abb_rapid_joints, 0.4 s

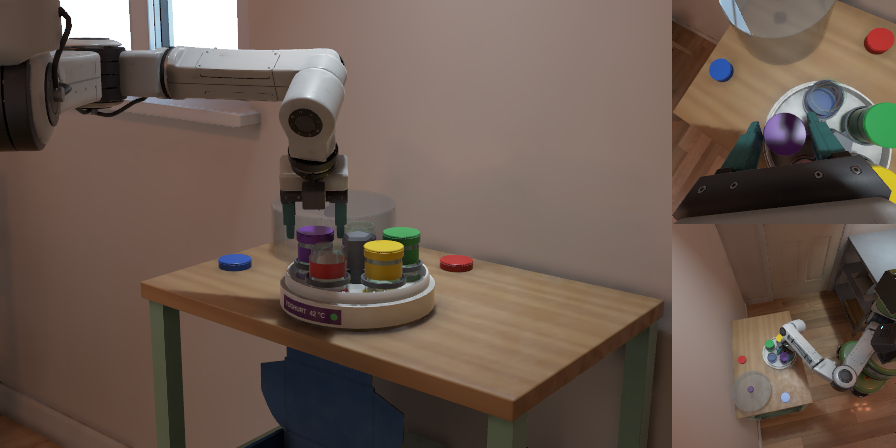R joints -43 88 91 110 -58 -97 77, 829 -17 114, 40 30 -86, 61 -79 1, 63. Torso joints 375. Camera -212 -854 469, 77 59 -25, 61 -79 0
MoveAbsJ [-42.9,88.1,91.1,109.8,-58.3,-96.6,77.1], vmax, fine, tool0;
g_MoveTo 62.7;
Set_torso [375.3];

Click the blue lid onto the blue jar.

MoveAbsJ [-43.3,86.5,90.3,109.9,-57.1,-97.5,78.0], vmax, fine, tool0;
Set_torso [379.0];
